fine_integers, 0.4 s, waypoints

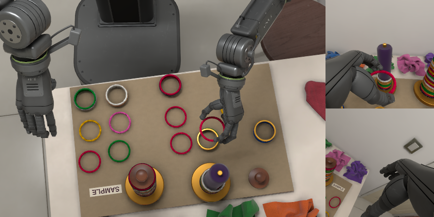R 563 -80 468, 0 0 -100, 100 0 0, 81, tips 13 -10 103, 18 89 104, 3 90 105, -11 90 102, -24 88 86. L 551 253 209, 36 -51 -78, -85 -52 -6, 56, tips 13 -6 105, 20 -72 105, 5 -79 105, -8 -35 49, -18 -34 45. Camera 802 122 1370, -25 1 -97, 2 100 1
56291,-7992,46844,22213,22202,-44,8060,1252,-1035,10329,1776,8898,10427,330,8962,10528,-1056,8990,10218,-2367,8784,8576,55082,25303,20916,23606,-13611,8767,5619,1324,-642,10469,1953,-7165,10537,527,-7877,10522,-821,-3493,4944,-1813,-3422,4520

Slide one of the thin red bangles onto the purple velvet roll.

56279,-7992,46848,22218,22201,-21,8060,1252,-1034,10330,1776,8898,10428,330,8961,10529,-1056,8989,10218,-2367,8783,8577,63385,25995,26099,24201,-12862,8976,4120,1263,-1134,10471,1955,-7141,10546,528,-7379,10521,-827,-3503,4915,-1787,-3424,4524
